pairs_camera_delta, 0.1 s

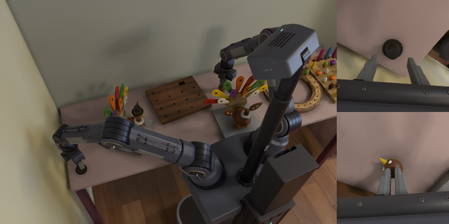R 299 -155 1701, 0 60 80, 80 48 -36, 7. L -409 227 1394, 1 61 79, 71 56 -43, 56. Base. Camera 1318, 0 -61 -79

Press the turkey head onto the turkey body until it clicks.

R: position x=+1 y=-17 z=-27 rotation rx=+0.0 ry=+2.5 rz=+3.1 grip=-7 | L: position x=+0 y=+0 z=+0 | base forward=+0 left=+0 turn_left=+0.0
